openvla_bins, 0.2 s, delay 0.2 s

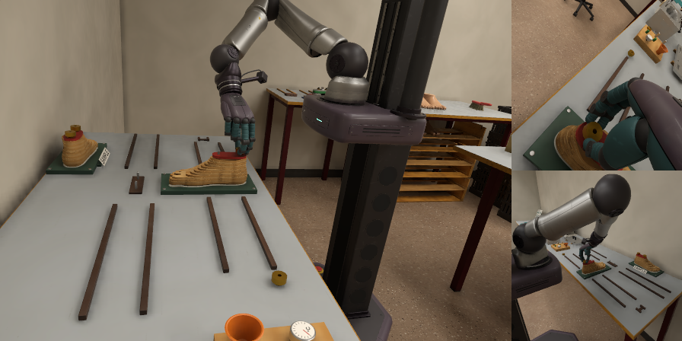R -38 -59 910, -9 93 36, 43 36 -83, 17, tips 14 30 124, 24 62 125, 5 63 125, -10 43 56, -22 41 51. Base. Camera 378, 10 -93 -35

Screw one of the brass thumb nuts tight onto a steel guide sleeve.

129 128 129 136 53 99 57 126 120 130 129 133 129 128 134 130 128 128 128 128 128 128 128 128 128
